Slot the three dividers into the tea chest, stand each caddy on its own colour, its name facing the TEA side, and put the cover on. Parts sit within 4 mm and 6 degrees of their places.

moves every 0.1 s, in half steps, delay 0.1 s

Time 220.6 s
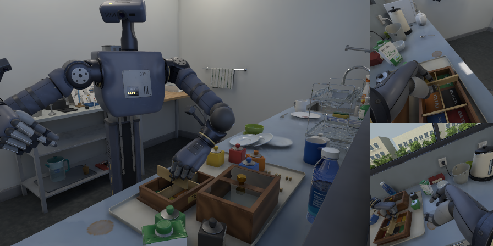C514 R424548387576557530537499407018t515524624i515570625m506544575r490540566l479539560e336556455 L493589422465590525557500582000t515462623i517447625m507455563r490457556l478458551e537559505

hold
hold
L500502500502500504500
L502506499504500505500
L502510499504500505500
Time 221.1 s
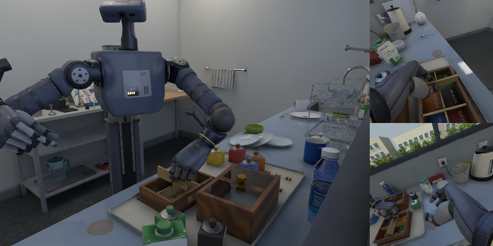C514 R424548388576557530537499407018t515524624i515570625m506544575r490540566l479539560e336556455 L493589422464590525557500582000t515462623i517447625m507455563r490457556l478458551e537559505

L500512500502500505500
L500510500501500502500
L502504499498500496500
L500502500495500494500
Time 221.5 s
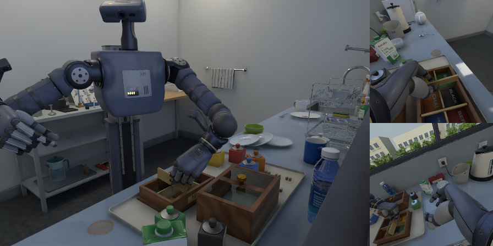C514 R424548387576557530537499407018t515524624i515570625m506544575r490540566l479539560e336556455 L493592422462588527557499582000t515462623i517447625m507455563r490457556l478458551e536560505

L499504503492500493500
L499506503492500493500
L499506503495500494500
hold
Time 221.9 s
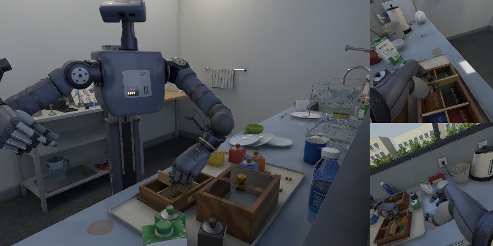C514 R424548388576557530537499407018t515524624i515570625m506544575r490540566l479539560e336556455 L493593422467591523557500582000t515462623i517447625m507455563r490457556l478458551e537561506

hold
L500500500
hold
L500500500
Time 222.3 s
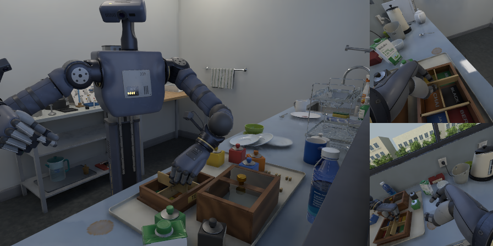C514 R424548387576557530537499407018t515524624i515570625m506544575r490540566l479539560e336556455 L493593422468592522557500582000t515462623i517447625m507455563r490457556l478458551e537561507

L498504501
L498508501499500498500t502493498i501507498
L498512501
L500512500
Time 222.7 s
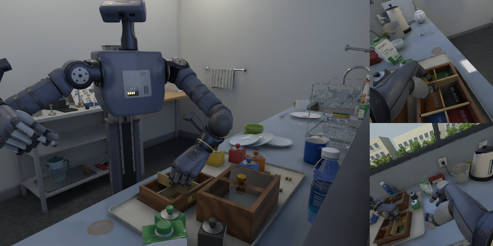C514 R424548387576557530537499407018t515524624i515570625m506544575r490540566l479539560e336556455 L493594422468592522557500582000t515461623i517447625m507455563r490457556l478458551e537561507

L500510500t502493498i501509497
L500510500
L501510502
L501510502
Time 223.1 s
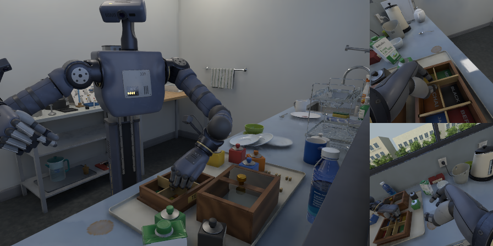C514 R424548387576557530537499407018t515524624i515570625m506544575r490540566l479539560e336556455 L493597422469592522557500582000t516462623i516447625m507455563r490457556l478458551e536562507

L500512500
L500512500
L500510500
L500510500
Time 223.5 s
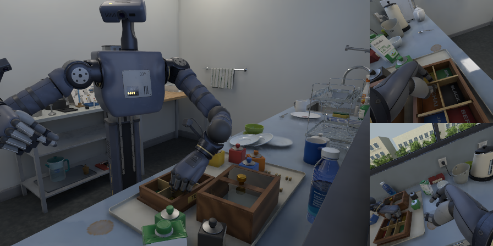C514 R424548387576557530537499407018t515524624i515570625m506544575r490540566l479539560e336556455 L493599422469592522557500582000t516462624i516447625m507455563r490457556l478458551e536563507

hold
L501504502
hold
hold
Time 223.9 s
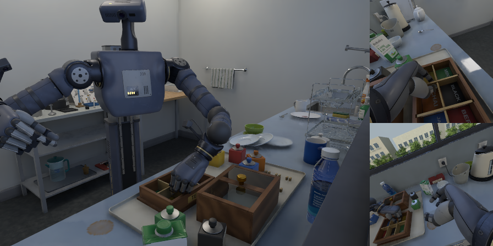C514 R424548388576557530537499407018t515524624i515570625m506544575r490540566l479539560e336556455 L493600422469592522558500582000t516462624i516447625m507455563r490457556l478458551e536563507

R523506498500498500500t500494500i499505500 Lt501496499i501504499
R549514496500496500500 Lt499500500i500501500
R580522492500492500500i500504500 L502502499t500502500i500499500
R603532490500486500500 L502500499t500503500i499497500
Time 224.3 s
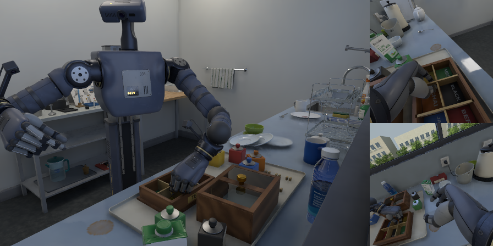C514 R434550387575557533540499408026t515519624i515575625m506544575r490540566l479539560e339555450 L493600422469592522557500582000t515463624i516447626m507455563r490457556l478458551e536563507

R617538487502484499500e583532440 L502498499t500504500i499496500
R623542486502482499500 L502492499t500508500i499490500m500500502r500501502l500501501
R625544490499480498500 L500476500t500511501i499486500m500503504r500504504l500500503
R623546490499480498500 L500458500501498502500m500500505r500501505l500501504
